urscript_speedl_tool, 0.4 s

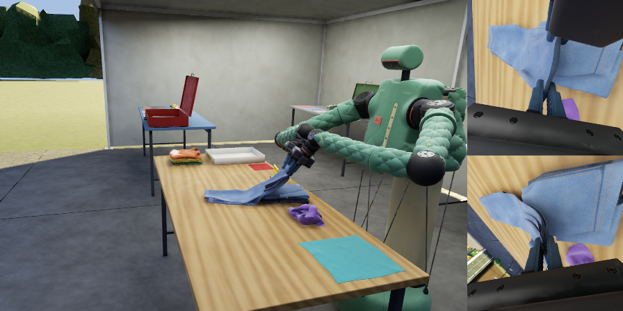R 273 485 1637, -48 84 -25, 86 51 9, 8. L 282 484 1553, -52 84 16, 85 51 8, 8. Base. Camera 644, 1 25 97, 100 -3 0

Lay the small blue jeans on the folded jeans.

speedl(in_tool([0.004, 0.083, 0.018, 0.06, -0.01, 0.00]), a=5) # right
rq_move(244) # right
speedl(in_tool([-0.004, 0.083, 0.020, 0.07, -0.01, 0.01]), a=5) # left
rq_move(245) # left
set_base([0.000, 0.000, 0.000])
